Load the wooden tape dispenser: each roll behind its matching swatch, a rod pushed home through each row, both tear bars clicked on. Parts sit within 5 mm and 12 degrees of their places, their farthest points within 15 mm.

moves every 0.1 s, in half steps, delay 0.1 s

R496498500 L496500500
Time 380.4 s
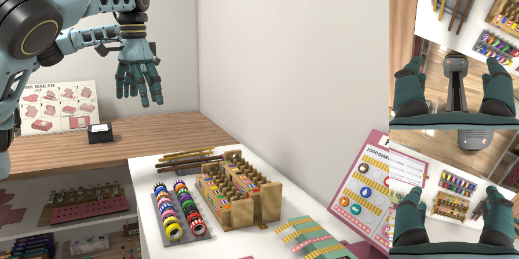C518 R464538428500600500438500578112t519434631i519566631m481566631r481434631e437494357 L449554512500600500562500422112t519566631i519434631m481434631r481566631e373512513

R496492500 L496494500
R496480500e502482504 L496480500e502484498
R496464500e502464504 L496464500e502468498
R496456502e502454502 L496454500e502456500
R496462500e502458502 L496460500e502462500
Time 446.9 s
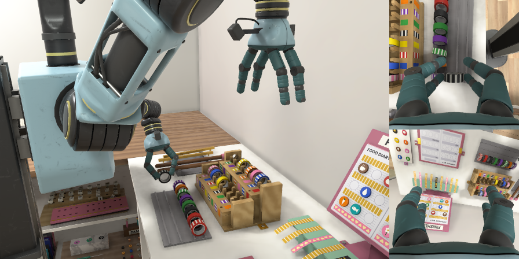C518 R534530396500600500453500588112t519434631i519566631m481566631r481434631e495487331 L473609474525586455405513472030t519524630i519478630m481473631r481527631e386569526

L633456451508500473500
L637466450508500473500
L637472450508500473500
L635482452506500474500
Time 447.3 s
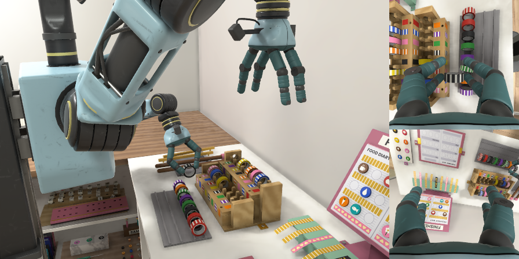C518 R534530396500600500453500588112t519434631i519566631m481566631r481434631e495487331 L494602468536584459407526473030t519524630i519478630m481473631r481527631e405580521

L629488453506500476500
L606494461506498480500
L579498471503498484500
L546500482
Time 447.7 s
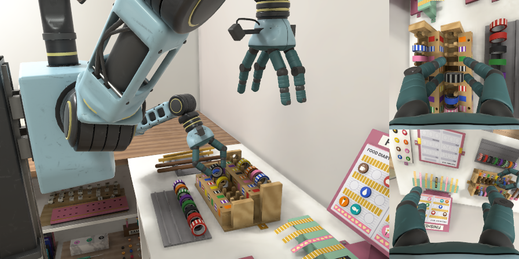C518 R534530396500600500453500588112t519434631i519566631m481566631r481434631e495487331 L513601461545581461411537474030t519524630i519478630m481473631r481527631e423583514

L523500492501500494500
hold
hold
hold
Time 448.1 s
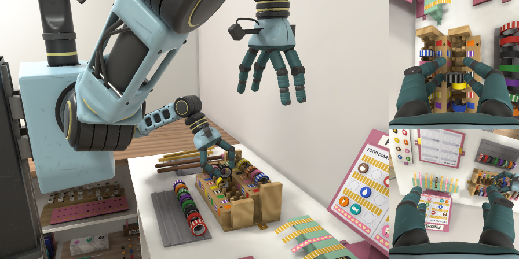C518 R534530396500600500453500588112t519434631i519566631m481566631r481434631e495487331 L518600459547580462412540474030t519524630i519478630m481473631r481527631e427584511

hold
L498516502500500498500
L498532504
L498550504500498498500
L498556502
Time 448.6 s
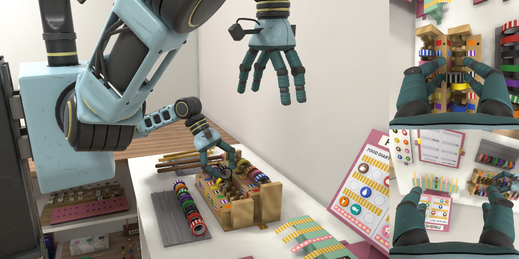C518 R534530396500600500453500588112t519434631i519566631m481566631r481434631e495487331 L518602459548579462412541474030t519524630i519478630m481473631r481527631e427584511

L498550502
L498540500
L498526500t500502501i500498501m500503500r500498500
L498516500t500505501i500494501m500499500r500501500
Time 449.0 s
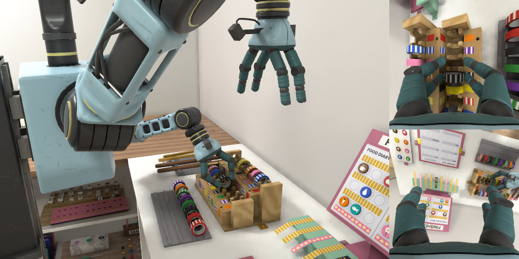C518 R534530396500600500453500588112t519434631i519566631m481566631r481434631e495487331 L518610460548579462413541474030t519524630i519478630m481473631r481527631e424586510

Lt500506501i500492501m500497500r500503500
Lt500505500m500497500r500503500
hold
hold
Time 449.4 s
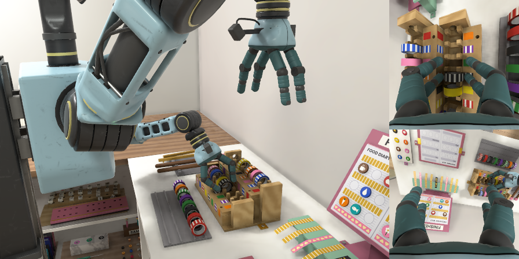C518 R534530396500600500453500588112t519434631i519566631m481566631r481434631e495487331 L518613460548579463413541474041t519529631i519472631m481471631r481529631e423587510

hold
hold
L496484500
L492466497r500501500
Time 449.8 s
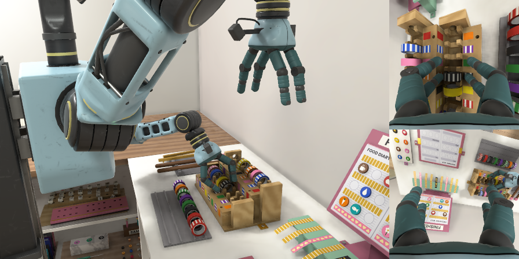C518 R534530396500600500453500588112t519434631i519566631m481566631r481434631e495487331 L518612460548579463413541474044t519530631i519470631m481470631r481530631e423587510

L485442487500500502500
L476428472500502504500
L463438441497502510500
L453460414495502516500
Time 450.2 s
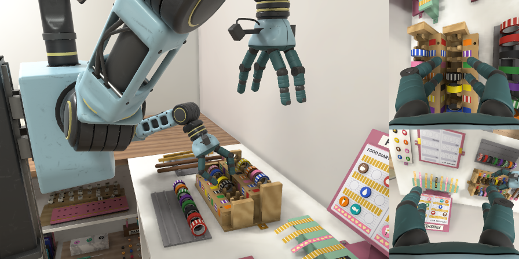C518 R534530396500600500453500588112t519434631i519566631m481566631r481434631e495487331 L516604457548580462412540474044t519530631i519470631m481470631r481530631e425586511

L445488391494502520500
L444506385494502524500t500502500i500498500m500498500r500502500
L446522389491502529500
L451532397489504535500
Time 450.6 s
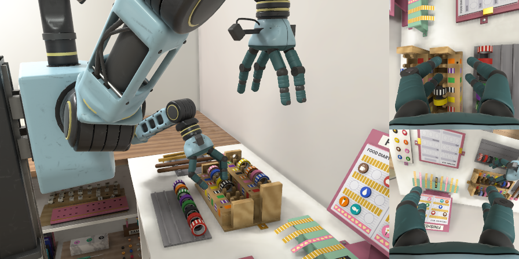C518 R534530396500600500453500588112t519434631i519566631m481566631r481434631e495487331 L508602441539583460408530473045t519531631i519470631m481469631r481531631e430587506

L456542408489504539500
L461546418489504537500
L467542437491502531500
L476532454492502523500
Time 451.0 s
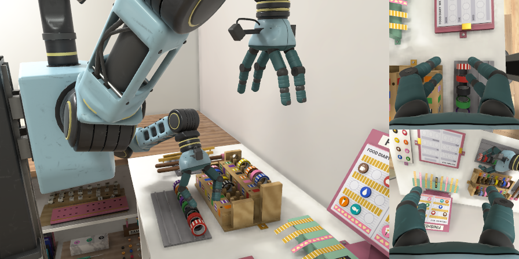C518 R534530396500600500453500588112t519434631i519566631m481566631r481434631e495487331 L501609426521586454404509474048t519532631i519469631m481468631r481532631e434590497

L484520473
hold
hold
hold
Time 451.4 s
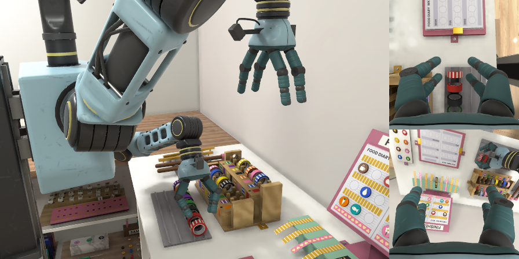C518 R534530396500600500453500588112t519434631i519566631m481566631r481434631e495487331 L499612421514587452403501474048t519532631i519469631m481468631r481532631e435592493

hold
L496512502500500502500
L496526502
L496542502
L496550502
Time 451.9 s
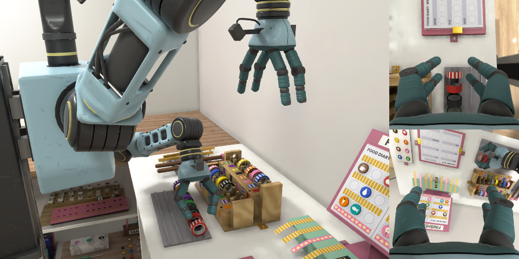C518 R534530396500600500453500588112t519434631i519566631m481566631r481434631e495487331 L499614421513587452403500474048t519532631i519469631m481468631r481532631e435592492

L496548502
L496540500t500495500i500505500m500505500r500495500
L496526500
L498514500500500500500t500495500i500505500
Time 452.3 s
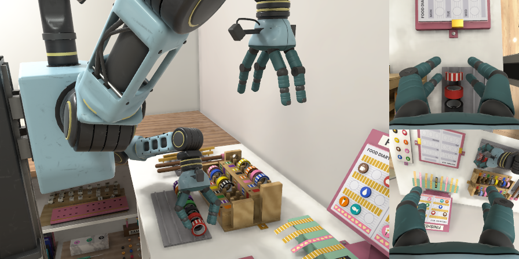C518 R534530396500600500453500588112t519434631i519566631m481566631r481434631e495487331 L498621421512587452403500474046t519531631i519469631m481468631r481531631e432593492

Lt500495500i500505500m500505500r500495500
L498502502t500498500i500501500m500500501r500498500
Lt500498499i500505499m500505499r500495499
hold
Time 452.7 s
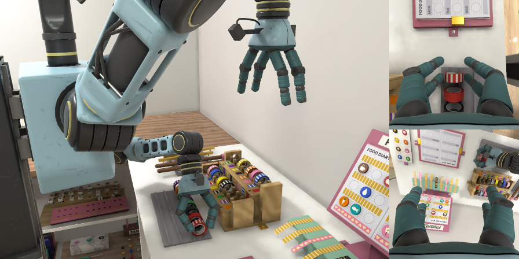C518 R534530396500600500453500588112t519434631i519566631m481566631r481434631e495487331 L498623421512587452403500474035t519525631i519474631m481472631r481527631e432594492

Lt500497500i500505499m500507499r500494499
Lt500498500
Lm500506499
L498498500
L498484500
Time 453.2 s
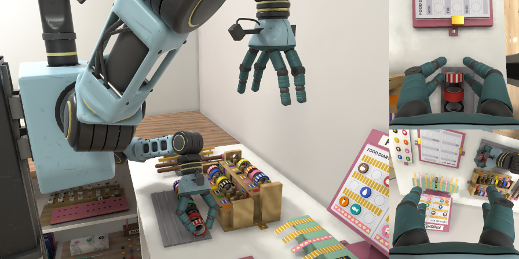C518 R534530396500600500453500588112t519434631i519566631m481566631r481434631e495487331 L498623421512587452403500474028t519523630i519479630m481473631r481527631e432594492

L498466502
L499436508r500494499
L504414518500500496500
L510410543505500484500
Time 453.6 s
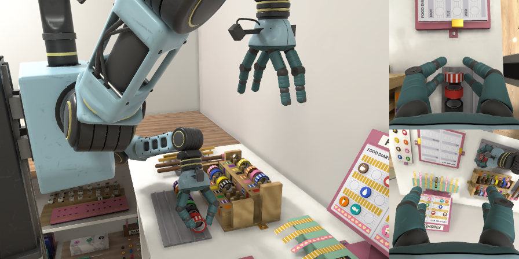C518 R534530396500600500453500588112t519434631i519566631m481566631r481434631e495487331 L499619422512587452403500474027t519523630i519479630m481473631r481527631e433593492

L516418570509498471500
L522434596511498461500
L526448613512496459500
L530462621511498463500
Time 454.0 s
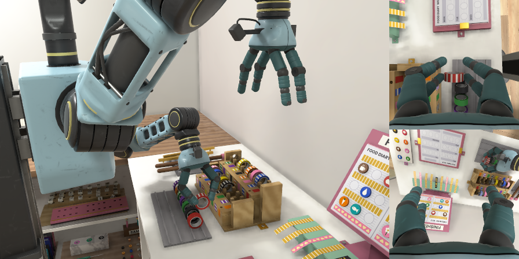C518 R534530396500600500453500588112t519434631i519566631m481566631r481434631e495487331 L501606431523586455404512474027t519523630i519479630m481473631r481527631e433590498

L531474627509498471500
L535486630506498478500
L535492632506498482500
L533496627505498484500
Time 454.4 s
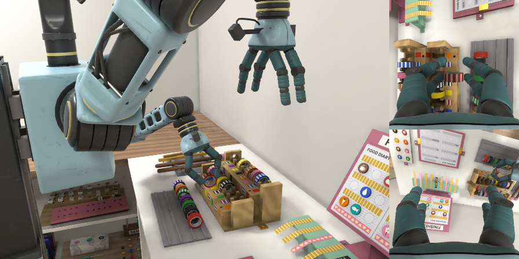C518 R534530396500600500453500588112t519434631i519566631m481566631r481434631e495487331 L507601450539583459408530474027t519523630i519479630m481473631r481527631e426587509

L530498617505498484500
L524498594503498486500
L518500570
L510498541503500494500
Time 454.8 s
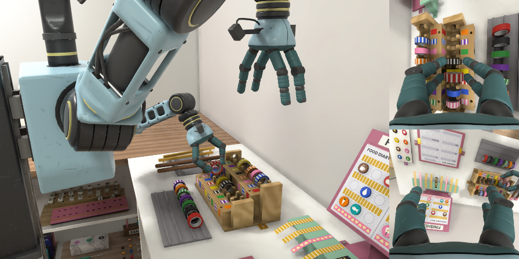C518 R534530396500600500453500588112t519434631i519566631m481566631r481434631e495487331 L512601469545580461411538474027t519523630i519479630m481473631r481527631e420583516

L504500520
hold
hold
hold
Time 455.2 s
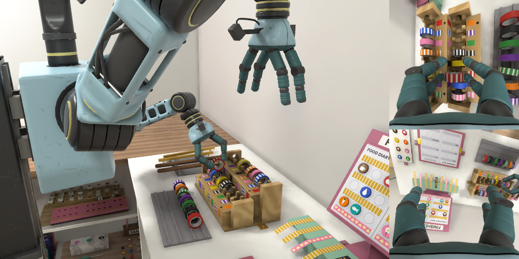C518 R534530396500600500453500588112t519434631i519566631m481566631r481434631e495487331 L514600474547580462412540474027t519523630i519479630m481473631r481527631e419582517

L498516500
L498532500500498498500
L498548500
L496554500
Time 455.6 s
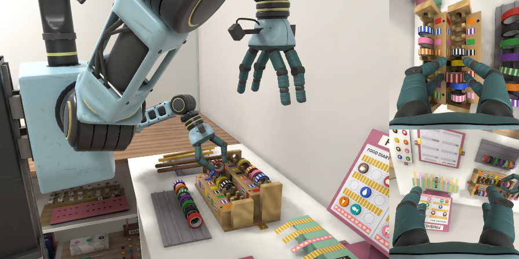C518 R534530396500600500453500588112t519434631i519566631m481566631r481434631e495487331 L514603474548579462412540474027t519523630i519479630m481473631r481527631e418583517

L496550500
L496542500
L498528500t500502500i500498500m500504499r500496499
Lt500505501i500494501m500500499r500501500
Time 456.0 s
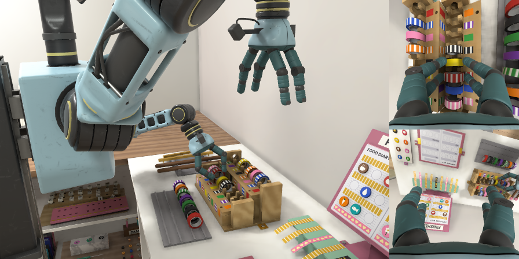C518 R534530396500600500453500588112t519434631i519566631m481566631r481434631e495487331 L514611474548579462413541474027t519523630i519479630m481473631r481527631e415585515

L498506500t500507501i500491501m500497500r500503500
Li500492501r500503500
L498500500m500497500r500503500
Lm500499500r500502500
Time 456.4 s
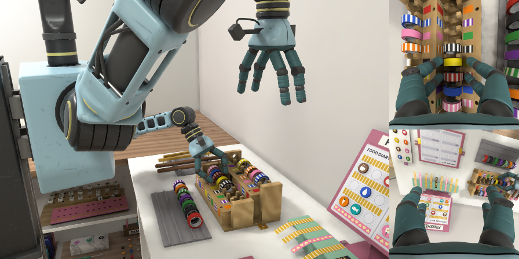C518 R534530396500600500453500588112t519434631i519566631m481566631r481434631e495487331 L514612474548579463413541474042t519529631i519472631m481471631r481529631e415585515

Lr500501500
hold
L498496500
L496480500
L492460495498500500500
L482438476496502502500
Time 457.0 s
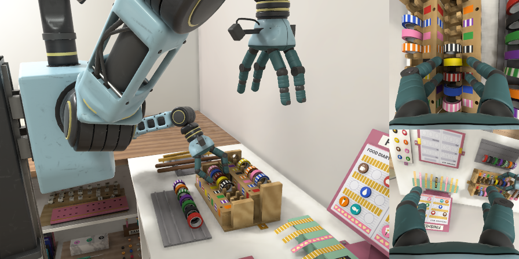C518 R534530396500600500453500588112t519434631i519566631m481566631r481434631e495487331 L514612474548579463413541474043t519530631i519470631m481470631r481530631e415585515

L472428453492502505500
L461442418485504511500
L453466390481506514500t500502500i500498500m500498500r500502500
L449494373476508518500
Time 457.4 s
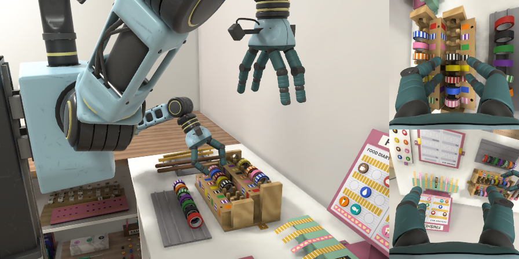C518 R534530396500600500453500588112t519434631i519566631m481566631r481434631e495487331 L510602468546579459412538473044t519530631i519470631m481470631r481530631e417584516

L449512371472508520500
L454524384466508523500
L459532398462510525500
L464540410460510527500
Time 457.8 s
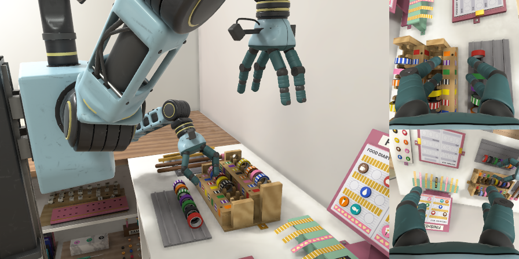C518 R534530396500600500453500588112t519434631i519566631m481566631r481434631e495487331 L503603449537576447407525472047t519531631i519469631m481468631r481532631e419589510

L469542423462510527500
L473538437468508521500
L480530452477506516500
L486518473485504509500
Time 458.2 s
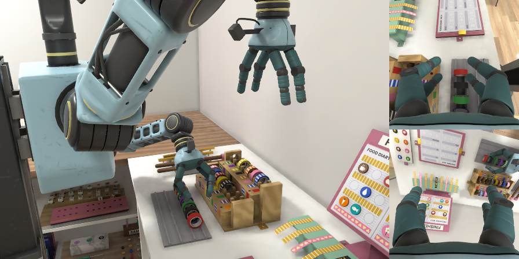C518 R534530396500600500453500588112t519434631i519566631m481566631r481434631e495487331 L498609435523568430404506474047t519532631i519469631m481468631r481532631e418593503

L493508485
hold
hold
hold
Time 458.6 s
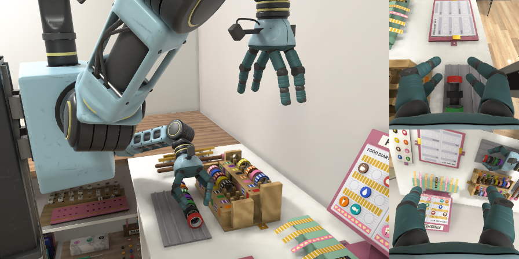C518 R534530396500600500453500588112t519434631i519566631m481566631r481434631e495487331 L496611431519564426403500475047t519532631i519469631m481468631r481532631e417594501

L496514502
L496528502
L496544502
L496550500
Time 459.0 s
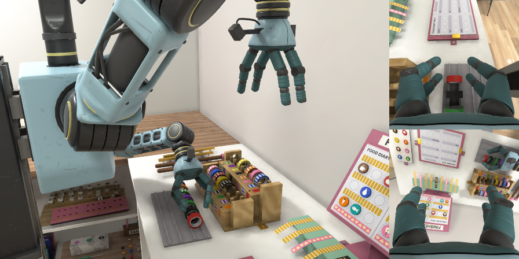C518 R534530396500600500453500588112t519434631i519566631m481566631r481434631e495487331 L496613431519564426403500475047t519532631i519469631m481468631r481532631e417595501

L496548500500498502500
L496540500t500495500i500505500m500505500r500495500
L498528500
Lt500495500i500505500
